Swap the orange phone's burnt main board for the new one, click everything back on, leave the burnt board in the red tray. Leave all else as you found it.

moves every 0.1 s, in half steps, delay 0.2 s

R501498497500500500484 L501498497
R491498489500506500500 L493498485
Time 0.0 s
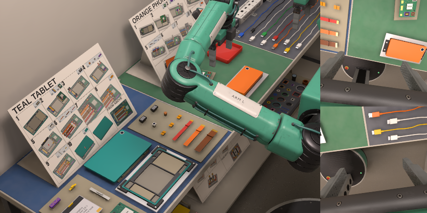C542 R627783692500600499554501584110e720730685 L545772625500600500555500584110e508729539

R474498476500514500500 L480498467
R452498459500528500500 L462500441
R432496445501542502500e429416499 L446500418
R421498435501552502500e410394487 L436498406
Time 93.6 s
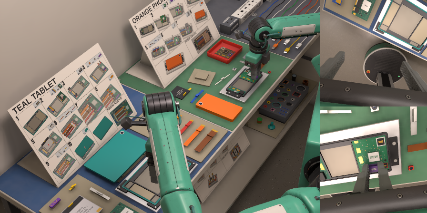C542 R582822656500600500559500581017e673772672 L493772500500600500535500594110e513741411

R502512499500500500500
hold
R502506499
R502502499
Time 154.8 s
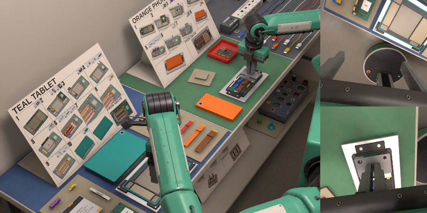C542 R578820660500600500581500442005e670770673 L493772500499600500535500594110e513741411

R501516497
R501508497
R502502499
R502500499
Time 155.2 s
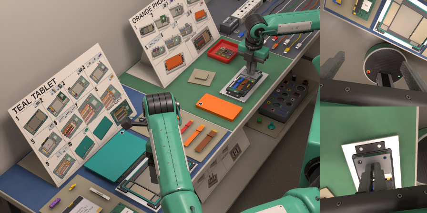C542 R578821660500600501581501441005e670769673 L493772499499600500535500594110e513741411

hold
hold
R501500497
R501500497500500500512
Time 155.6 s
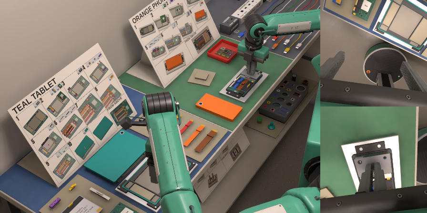C542 R578821660500600500581500442005e670770673 L493772500500600500535500594110e513741411

hold
hold
hold
hold
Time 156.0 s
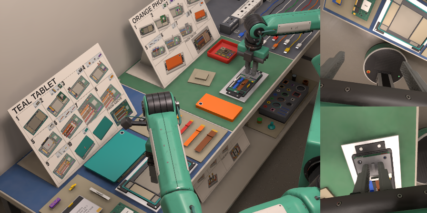C542 R578821660500600500581500442017e670769673 L493772500500600500535500594110e513741411

R502496499
R502494499
R502482499
R499472494500498500500
R486466476500486500500
R468466454502468499500
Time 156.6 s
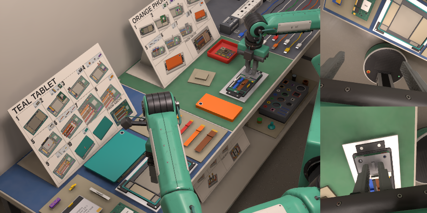C542 R578819660500600500581500442017e670769673 L493772500500600500535500594110e513741411

R452476436502444499500e430400512
R442488423500424500540e413396506
R439498418500412500540e400402500
R437498419500406500540e393410493
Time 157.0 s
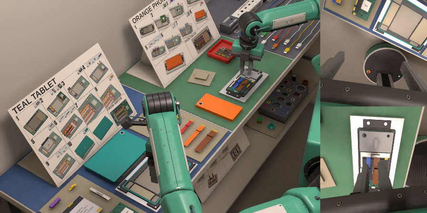C542 R570813650500600501595500468019e661755675 L493772500500600500535500594110e513741411

R439498418498404501540e390426485
R439498418498406501525e393440481
R439498418500408500500e390452477
R439500422500414500500e393464474
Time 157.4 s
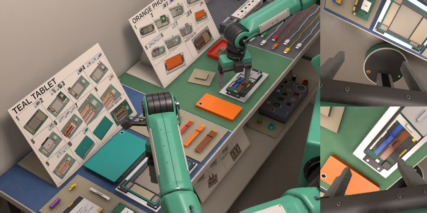C542 R555813632500600501591500542094e635734673 L493772500500600500535500594110e513741411

R449500435497432499500e413476476
R464498452498454501500e436486480
R482498474498476501500
hold
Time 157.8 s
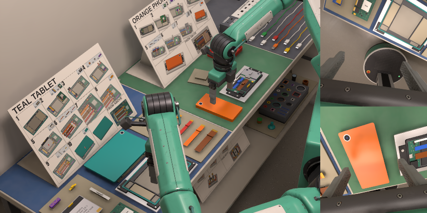C542 R545813619501600500562499578094e619728669 L493772500500600500535500594110e513741411

hold
hold
hold
hold
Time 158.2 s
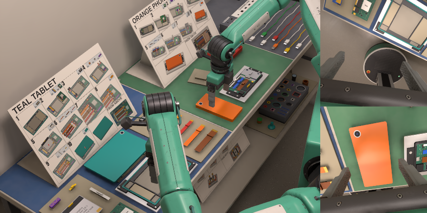C542 R543813617500600500557500582094e615727668 L493772500500600500535500594110e513741411

hold
R501498502
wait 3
R503520498
R505540497e480500494
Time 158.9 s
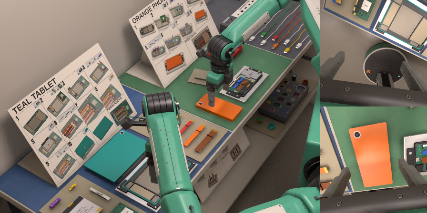C542 R543813618500600500557500582094e615727668 L493772500500600500535500594110e513741411

R505548497500502500500e477488488
R502540499e478494490
R502528499e485506498
R502518499
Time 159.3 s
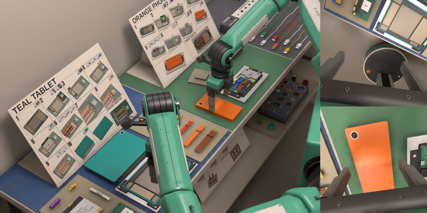C542 R543820617500600500558500582094e612727667 L493772500500600500535500594110e513741411

R502510499
R502506499501500502460
R502502499501500502460
R502498499500500500460
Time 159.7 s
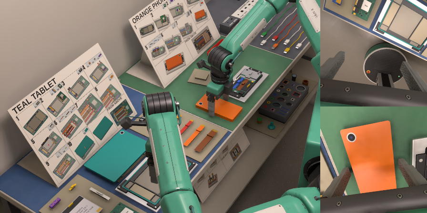C542 R543825617500600500558500581094e610728666 L493772500500600500535500594110e513741411

R502498499500500500490
R502498499500500500490
R502498499500500500490
R502496499
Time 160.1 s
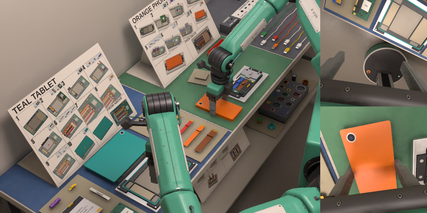C542 R543825617500600500558500581077e610728666 L493772500500600500535500594110e513741411

R502490499
R503484501
R503474501
R504468502500502500500
R514462512500514500500
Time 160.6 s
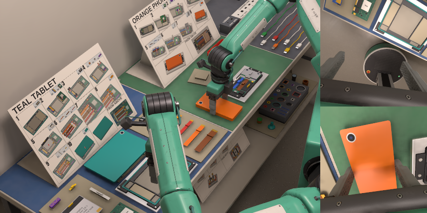C542 R543824617500600500558500581077e611727666 L493772500500600500535500594110e513741411

R528462530500532500500
R541472548500556500500
R550486559500574500500e577520523
R553494564500586500500e582530523
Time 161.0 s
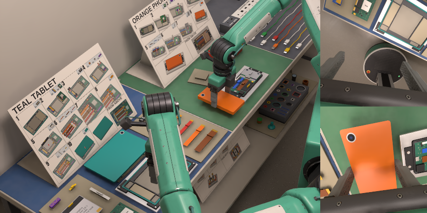C542 R546816620500600500567500575077e618725668 L493772500500600500535500594110e513741411

R554498566500592500500e584534519
R553498564500594500500e582540516
R554498563500594500500e583548513
R554502563502590499500e583562513
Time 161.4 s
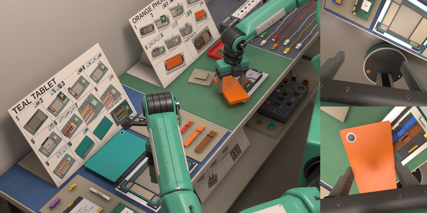C542 R556815633500600500597501524077e636731672 L493772500500600500535500594110e513741411

R551506561502584499500e573570509
R539512549502566499500e554558505
R526516531502546499500
R513512513502524499500
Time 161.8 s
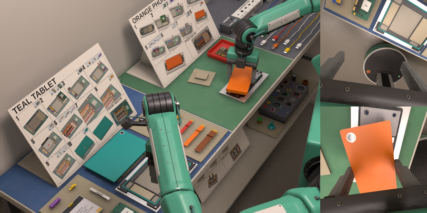C542 R569816647500600500589500454077e658748675 L493772500500600500535500594110e513741411

R505502504
hold
hold
R502502499
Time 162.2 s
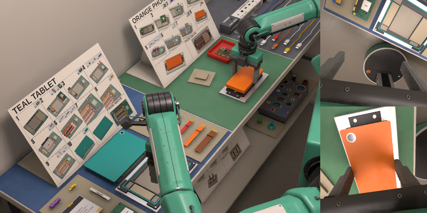C542 R571818650500600500581500441077e659751675 L493772500500600500535500594110e513741411

R502506499
R502508499
R502508499
R501508497
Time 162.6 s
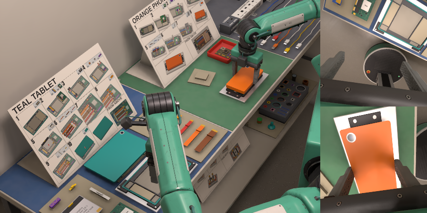C542 R571819650500600500581500441077e659751675 L493772500500600500535500594110e513741411

R501508497
R502510499
R502512499
R502522499499502503500
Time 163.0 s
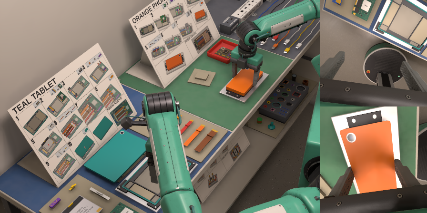C542 R571821650501600500581499441077e659750675 L493772500499600500535500594110e513741411

R502530499
R502530499
R502528499
R502516499
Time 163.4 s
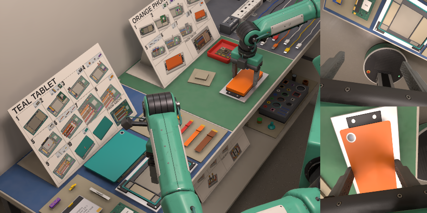C542 R571822650501600500581500441077e658750675 L493772499499600500535500594110e513741411

R502504499
R502500499
hold
hold
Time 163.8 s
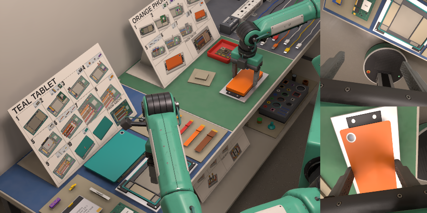C542 R571822650501600500581500441077e659750675 L493772500500600500535500594110e513741411

hold
R501500497499500503517
hold
hold
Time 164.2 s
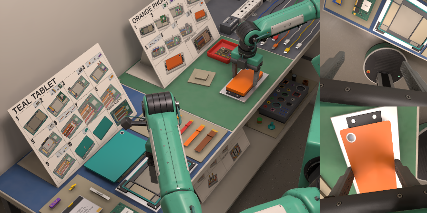C542 R571822650500600500581500441081e659751675 L493772500500600500535500594110e513741411

R502498499
hold
R502496499
R502494499
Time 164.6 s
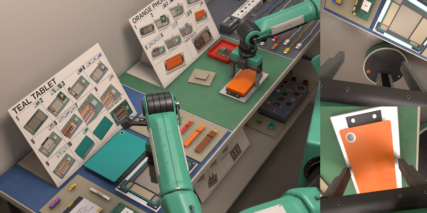C542 R571822650500600500581500441094e659751675 L493772500500600500535500594110e513741411

R502484499
R502470499
R503446498
R503426498
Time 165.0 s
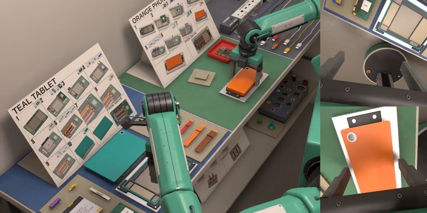C542 R571820650500600500581500441094e660751675 L493772500500600500535500594110e513741411

R506410494
R513406490e502484496
R526414482e510498497
R541430471e515514498
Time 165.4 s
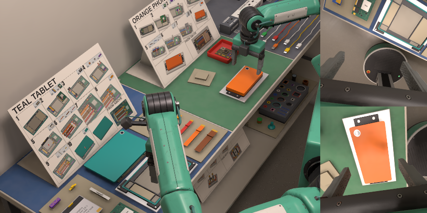C542 R572804650499600500581501441094e662750674 L493772500500600500535500594110e513741411

R546458468e518526499
R542484472e516532500
R526500482e504524500
R511500491501502497500
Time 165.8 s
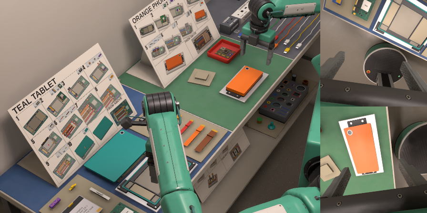C542 R579792644499600500581501441094e665753674 L493772500500600500535500594110e513741411

R503500498
hold
hold
hold
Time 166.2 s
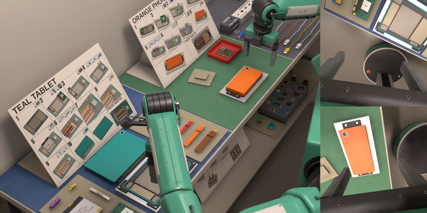C542 R581792643500600500581500441094e666757674 L493772500500600500535500594110e513741411

hold
R501498497
hold
hold
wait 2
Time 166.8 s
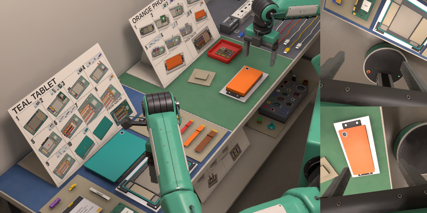C542 R581792643500600500581500441094e666756674 L493772500500600500535500594110e513741411

hold
hold
hold
hold
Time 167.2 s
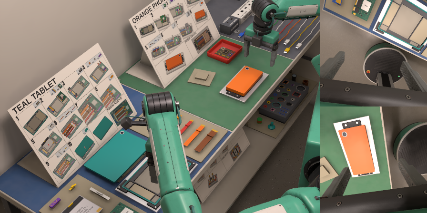C542 R581792643500600500581500441094e666756674 L493772500500600500535500594110e513741411

hold
hold
hold
hold
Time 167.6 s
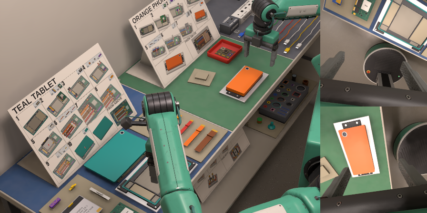C542 R581792643500600500581500441094e666756674 L493772500500600500535500594110e513741411

done
